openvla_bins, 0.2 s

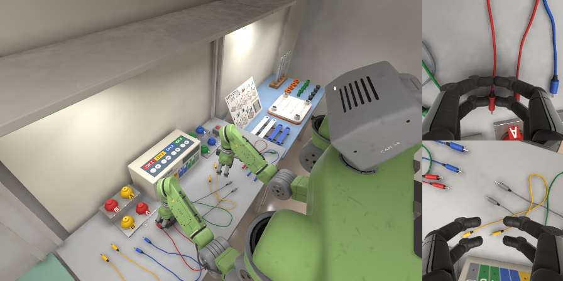R 73 156 1123, -3 73 68, -35 63 -69, 33, tips 18 -25 131, 18 24 131, -18 24 130, -18 -25 131. L -193 381 1008, -10 77 62, -68 40 -61, 0, tips 18 7 131, 18 -6 130, -18 -11 129, -18 10 129. Base. Camera 977, 3 -73 -68

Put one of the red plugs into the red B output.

128 128 128 128 128 128 68 128 128 128 128 128 128 128 128 128 128 128 128 132 113 119 131 126 125 1 128 128 128 128 128 128 128 128 128 128 128 128 128 128 128
